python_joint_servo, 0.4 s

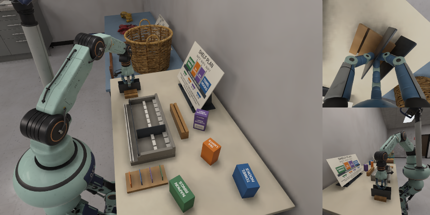R joints -69 54 66 -8 58 -26, 211 598 65, -1 -1 -100, -17 99 -1, 5, tips 0 -14 147, 9 6 146, -7 4 147. Torso joints 278. Base. Camera 398 -518 821, 2 75 -66, 100 -5 -3
arm.servo_j([-1.199, 0.950, 1.150, -0.146, 1.007, -0.461])
arm.gripper.move(0.005)
arm.move_thumb(0.000, -0.014, 0.147)
arm.move_index(0.009, 0.006, 0.146)
arm.move_middle(-0.007, 0.004, 0.147)
torso.move(0.278)
base.move(0.000, 0.000, 0.000)

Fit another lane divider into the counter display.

arm.servo_j([-1.200, 0.909, 1.158, -0.143, 1.040, -0.466])
arm.gripper.move(0.022)
arm.move_thumb(0.000, 0.012, 0.132)
arm.move_index(-0.020, -0.011, 0.123)
arm.move_middle(0.022, -0.012, 0.122)
